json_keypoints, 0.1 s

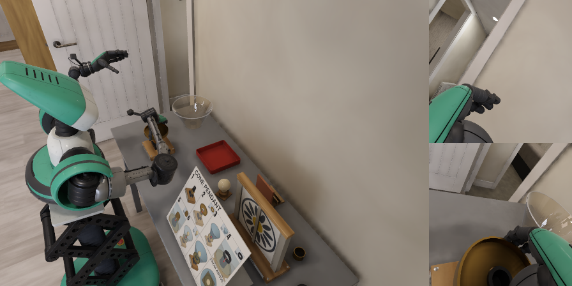R 420 253 133, -5 9 -99, 63 77 4, 96, tips 16 -22 118, 21 113 119, 4 113 122, -13 110 120, -28 107 101. L 342 413 470, 78 -62 -12, -60 -69 -40, 96, tips 15 12 123, 21 -106 124, 4 -106 125, -13 -107 122, -28 -104 102. Base. Camera 102 -967 1141, 36 65 -66, 88 -47 2
{"right": {"points": [425.2, 241.6, 252.8, 383.0, 207.9, 131.0, 456.5, 297.5, 135.9], "thumb": [16.1, -22.3, 117.9], "index": [21.2, 112.6, 119.4], "middle": [3.9, 113.4, 122.5], "ring": [-12.7, 110.1, 120.3], "little": [-28.1, 106.7, 100.6]}, "left": {"points": [248.6, 486.3, 483.8, 307.1, 372.5, 446.6, 377.2, 452.5, 493.0], "thumb": [15.0, 12.0, 123.1], "index": [21.1, -105.6, 124.2], "middle": [4.0, -106.2, 125.3], "ring": [-12.6, -106.9, 121.5], "little": [-28.1, -104.4, 102.2]}, "base": [0.0, 0.0, 0.000]}

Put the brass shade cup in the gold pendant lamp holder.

{"right": {"points": [425.3, 241.5, 247.4, 383.1, 208.0, 125.5, 456.7, 297.6, 130.7], "thumb": [12.5, -8.1, 122.1], "index": [20.3, 101.7, 122.8], "middle": [4.9, 98.9, 125.0], "ring": [-11.7, 102.1, 122.3], "little": [-28.1, 107.0, 100.2]}, "left": {"points": [248.2, 486.2, 483.6, 306.7, 372.4, 446.4, 376.8, 452.4, 492.8]}, "base": [0.0, 0.1, 0.000]}
